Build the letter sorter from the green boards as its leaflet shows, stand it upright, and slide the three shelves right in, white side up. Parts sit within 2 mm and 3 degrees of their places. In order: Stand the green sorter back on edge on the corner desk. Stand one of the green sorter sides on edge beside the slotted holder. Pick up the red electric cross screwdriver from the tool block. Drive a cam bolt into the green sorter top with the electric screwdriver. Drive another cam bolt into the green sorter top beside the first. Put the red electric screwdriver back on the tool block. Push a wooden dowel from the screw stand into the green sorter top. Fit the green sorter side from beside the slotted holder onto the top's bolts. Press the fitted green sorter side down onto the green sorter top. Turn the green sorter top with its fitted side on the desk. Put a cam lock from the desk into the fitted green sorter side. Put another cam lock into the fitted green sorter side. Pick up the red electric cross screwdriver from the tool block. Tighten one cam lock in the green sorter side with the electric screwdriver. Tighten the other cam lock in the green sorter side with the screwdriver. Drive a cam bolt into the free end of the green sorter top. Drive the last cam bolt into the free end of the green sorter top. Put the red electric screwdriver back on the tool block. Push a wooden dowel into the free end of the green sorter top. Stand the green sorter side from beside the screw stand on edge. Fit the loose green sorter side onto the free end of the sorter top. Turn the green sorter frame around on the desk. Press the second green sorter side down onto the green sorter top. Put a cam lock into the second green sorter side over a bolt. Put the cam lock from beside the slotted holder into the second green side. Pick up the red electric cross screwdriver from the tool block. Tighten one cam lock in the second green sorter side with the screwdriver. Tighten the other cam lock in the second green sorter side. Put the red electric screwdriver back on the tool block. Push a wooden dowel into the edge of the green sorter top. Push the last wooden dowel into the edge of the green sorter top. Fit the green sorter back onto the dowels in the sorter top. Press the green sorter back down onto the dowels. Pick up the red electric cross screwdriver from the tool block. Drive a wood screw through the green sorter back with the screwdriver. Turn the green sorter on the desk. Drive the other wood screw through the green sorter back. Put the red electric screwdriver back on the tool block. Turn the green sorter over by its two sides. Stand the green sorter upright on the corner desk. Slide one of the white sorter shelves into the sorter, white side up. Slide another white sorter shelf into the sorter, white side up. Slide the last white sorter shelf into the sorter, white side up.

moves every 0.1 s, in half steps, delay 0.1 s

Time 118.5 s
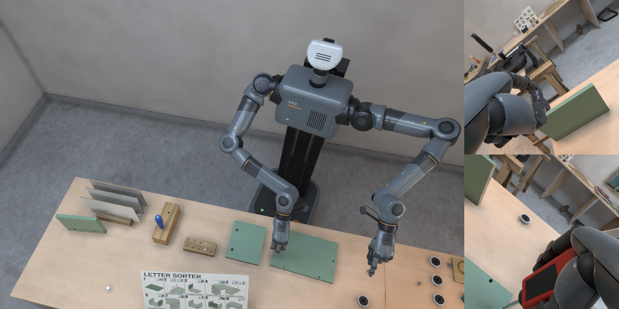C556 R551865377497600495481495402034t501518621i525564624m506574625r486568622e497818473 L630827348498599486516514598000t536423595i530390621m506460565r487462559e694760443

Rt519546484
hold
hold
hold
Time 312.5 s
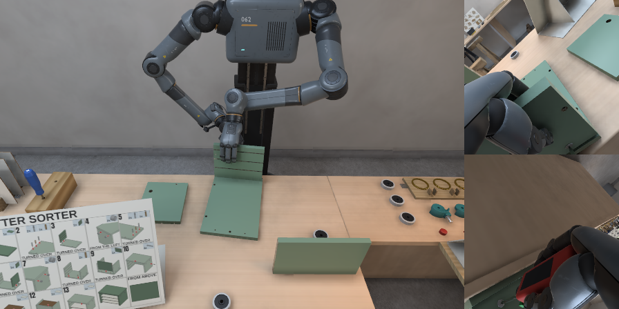C538 R499696509494501400587550495036t518521623i526572625m506575625r485569621e420619554 L497677470500600499516501599009t516465623i525440624m506439624r486439621e590610489

Rt505545480m500482493r500494499
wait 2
R499500496
R498500491r500493498
R499500486
R498500481
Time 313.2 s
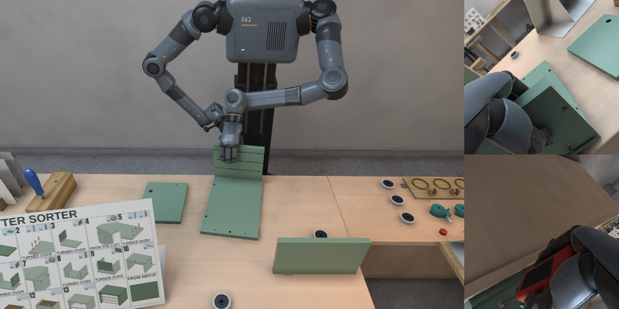C538 R499696509495501400587550496036t518521623i526572625m506575624r486568621e420619553 L497677470500600499515501599009t516465623i525440624m506439624r486439621e590610489

R496500475
R495500471
R495500471
R496500472
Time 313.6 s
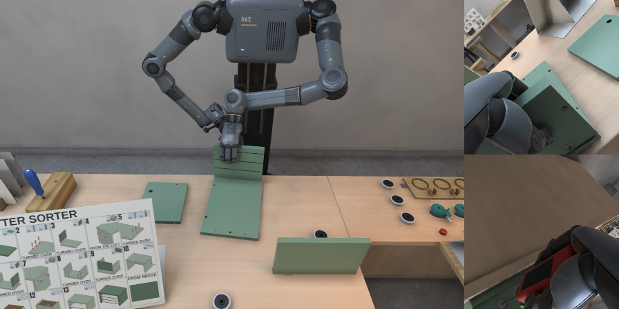C538 R499696508494501400587550496036t517521623i526572625m506575624r486568621e420619553 L497677470500600499515501599009t516464623i525439624m506439624r486439621e590610489

R498498471
R497498470 L504526505
R495498468t507546479i498471489m500484495r501493498
R497496467 L503528508
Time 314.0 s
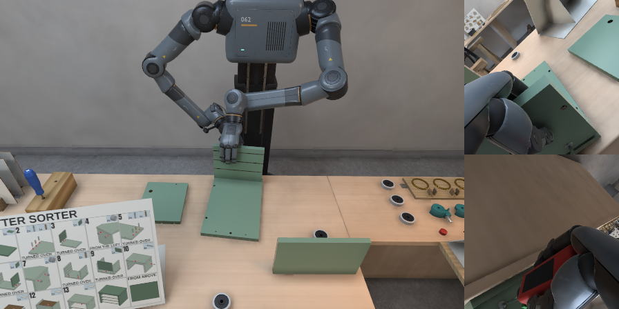C538 R499696507495501400586550496036t513521623i526571625m506576624r485569621e420619553 L497677469500600498515502599009t516463623i525438624m506438624r486438621e590610489

R497496467
hold
R497496467
R497496464
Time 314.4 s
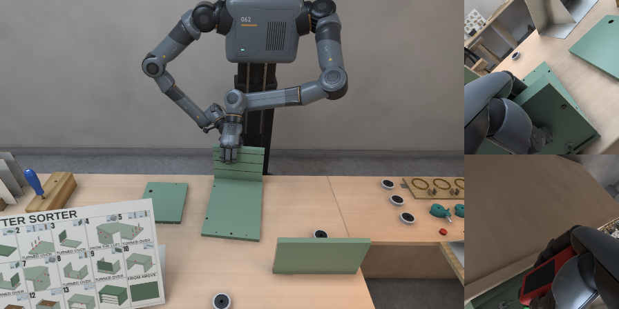C538 R499697506495502400586551496036t510521622i526570624m506576624r485569621e420619553 L497677469500600498515502599009t516463622i525437624m506437624r486438621e590610489

L503530510
hold
R497496467
hold
hold
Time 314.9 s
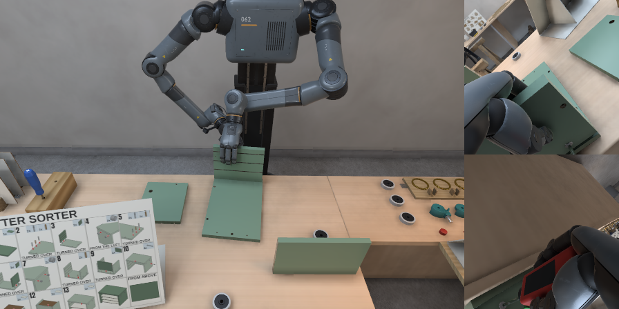C538 R499697506495502400586551496036t509521622i526569624m506576624r485570621e420619552 L497677469500600497515503599009t517462622i525437625m506437625r486437621e590610489

R499498488499500498500
R498496481498502497500
R499496483
R497496490
